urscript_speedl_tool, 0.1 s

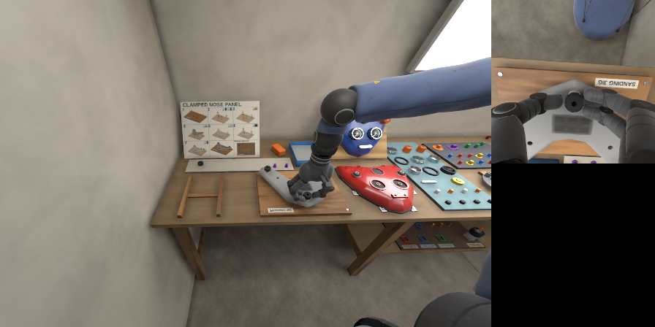R 235 527 436, 0 100 0, -100 0 -3, 31, tips 0 -28 159, 15 26 160, -15 26 160. Base. Camera 599, 0 64 77, 100 0 0

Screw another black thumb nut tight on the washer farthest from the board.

speedl(in_tool([0.002, -0.003, 0.001, 0.00, 0.01, -1.87]), a=5)
rq_move(203)
set_thumb([0.000, 0.000, 0.000])
set_index([0.000, 0.000, 0.000])
set_middle([0.000, 0.000, 0.000])
set_base([0.000, 0.000, 0.00])
